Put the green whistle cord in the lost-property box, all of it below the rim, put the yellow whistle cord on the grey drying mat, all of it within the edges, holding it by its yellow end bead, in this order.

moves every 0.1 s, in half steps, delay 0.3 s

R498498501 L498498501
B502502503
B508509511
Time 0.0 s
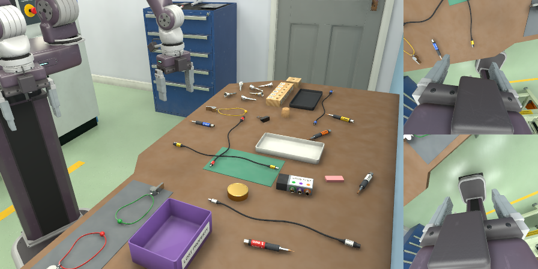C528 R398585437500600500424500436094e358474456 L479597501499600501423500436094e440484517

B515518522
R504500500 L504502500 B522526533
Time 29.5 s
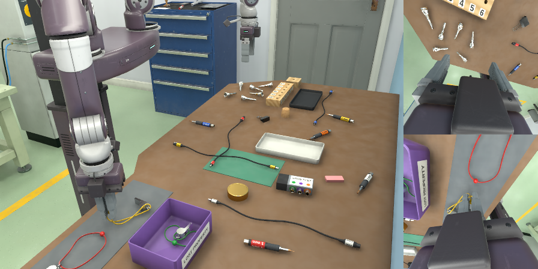C528 R443633404500600500400500496010e437508419 L546597595499600500468500405094e505484589

R500500502
R502500502
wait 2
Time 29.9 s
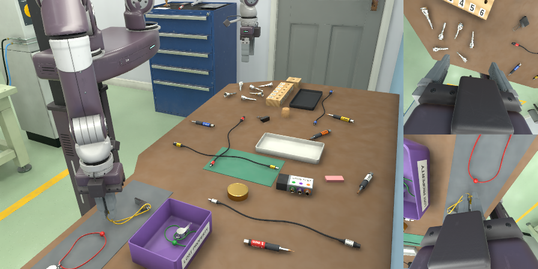C528 R443633404500600500400500496010e438508419 L546597595499600500468500405094e505484589

hold
R472500497
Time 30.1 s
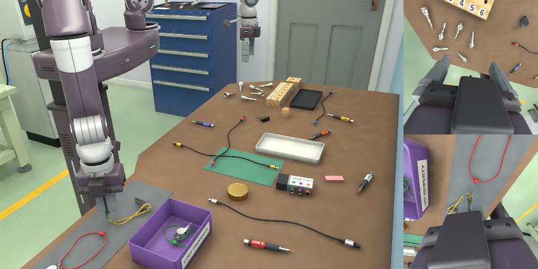C528 R444633404500600500400500496010e438508419 L546597595499600500468500405094e505484589

R446502493
R438506492
R440510492
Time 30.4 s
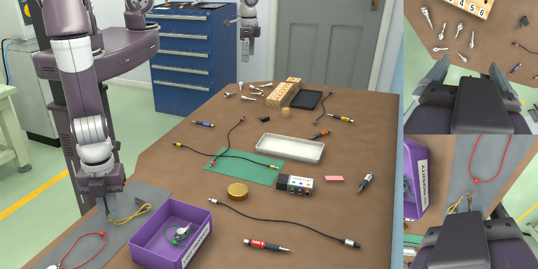C528 R444633404500600500400500496010e438508419 L546597595499600500468500405094e505484589

R450510493
R462508494
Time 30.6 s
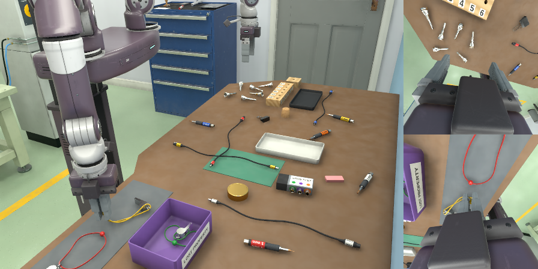C528 R437634403500600500400500496010e431509417 L546597595499600500468500405094e505484589

R484508500
R503510510
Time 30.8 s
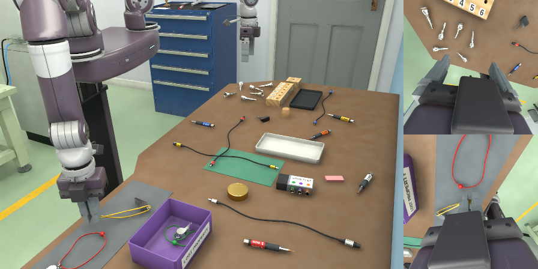C528 R431635402500600501400500496010e426510416 L546597595499600500468500405094e505484589

R518514518
R526516523
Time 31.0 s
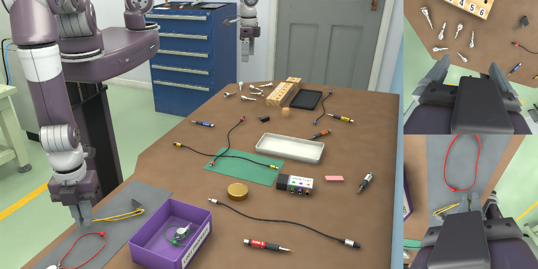C528 R428636401500600500400500496010e425511416 L546597595499600500468500405094e505484589

R522514518
R515512512
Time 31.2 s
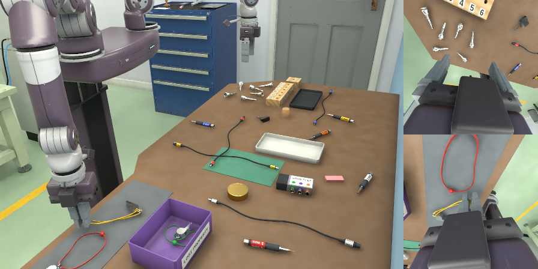C528 R429638402500600500400500496010e427513416 L546597595499600500468500405094e505484589

R505508507
R502504502
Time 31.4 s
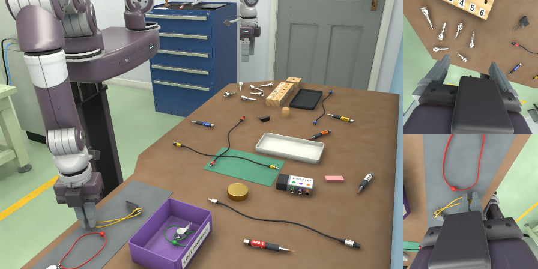C528 R432640405500600500400500496010e429514416 L546597595499600500468500405094e505484589

hold
hold
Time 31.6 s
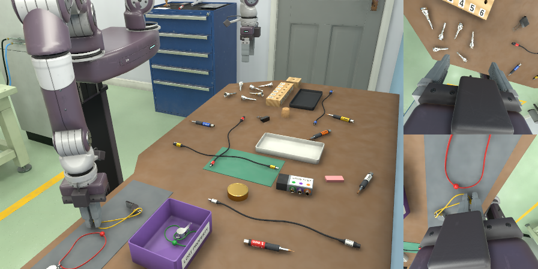C528 R433641406500600500400500496010e430515416 L546597595499600500468500405094e505484589

hold
R498498502
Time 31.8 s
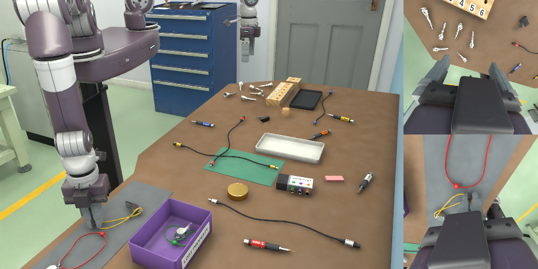C528 R433642406500600500400500496010e430516416 L546597595499600500468500405094e505484589

R498498502500500500517
hold
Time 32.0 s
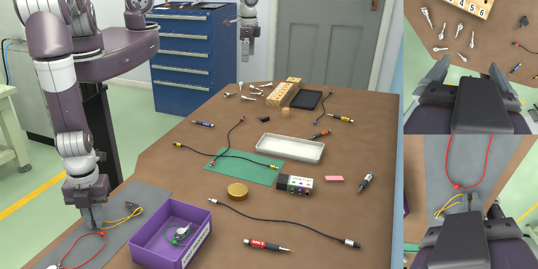C528 R433642406500600500400500496010e430516416 L546597595499600500468500405094e505484589

hold
hold
R498486502
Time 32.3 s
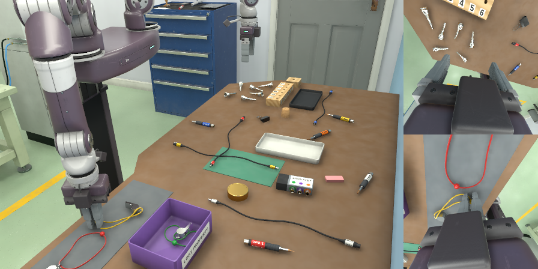C528 R433642406500600500400500496027e430516416 L546597595499600500468500405094e505484589

R498466502
R500440502500500500533
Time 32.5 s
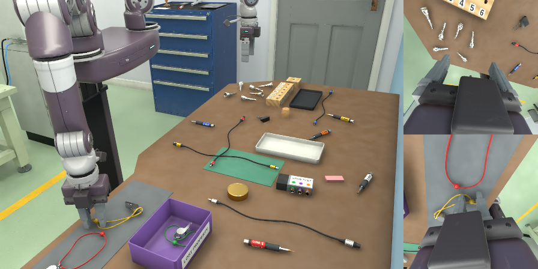C528 R433642406500600500400500496027e430516416 L546597595499600500468500405094e505484589

R500418502
R498404502
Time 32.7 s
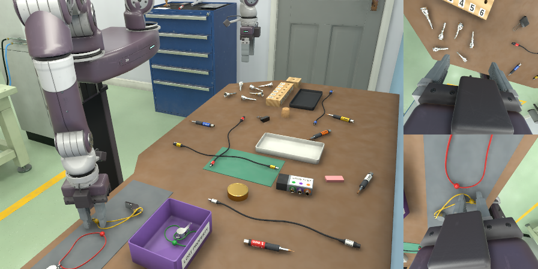C528 R433640406500600500400500496027e430513417 L546597595499600500468500405094e505484589

R498400502
R498412502
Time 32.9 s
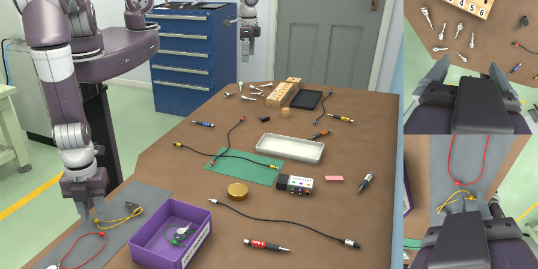C528 R433633406500600500400500496058e430505419 L546597595499600500468500405094e505484589

R500430502
R500454500
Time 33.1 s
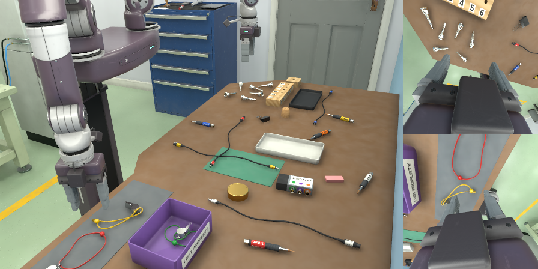C528 R433622406500600500400500496060e429495423 L546597595499600500468500405094e505484589

R498478500
R498494500
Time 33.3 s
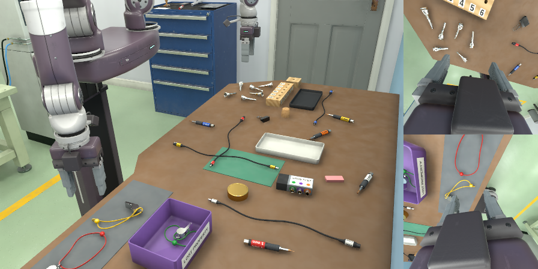C528 R433613406500600500400500496060e428488427 L546597596499600500468500405094e505484589

hold
hold
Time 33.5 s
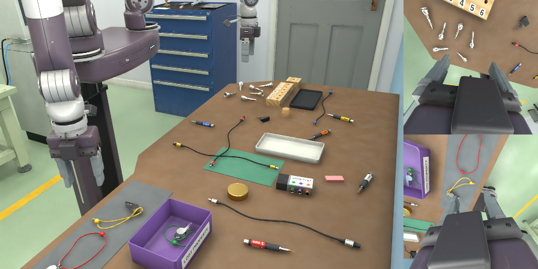C528 R433610406500600500400500496060e428487428 L546597596499600500468500405094e505484589

hold
hold
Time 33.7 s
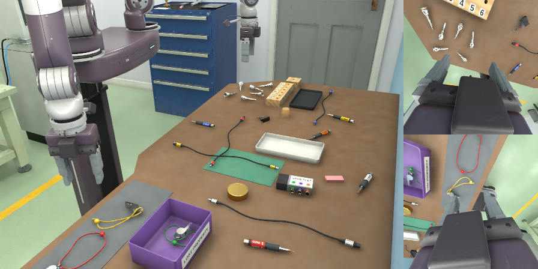C528 R433609406500600500400500496060e428486428 L546597596499600500468500405094e505484589

hold
hold
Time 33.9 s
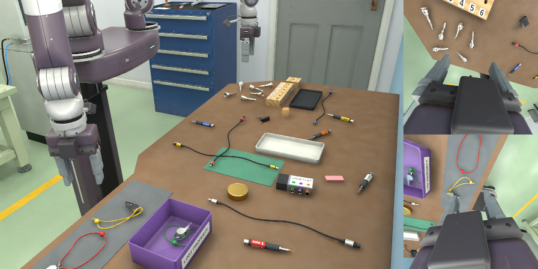C528 R433609406500600500400500496060e428486428 L546597595499600500468500405094e505484589

hold
hold
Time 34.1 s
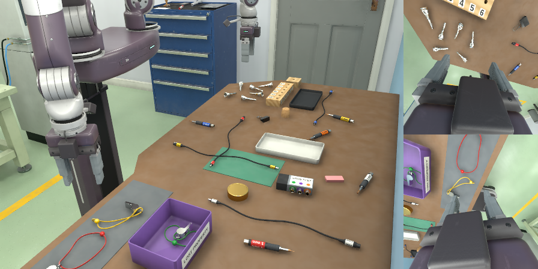C528 R433609406500600500400500496060e428486428 L546597595499600500468500405094e505484589

hold
hold
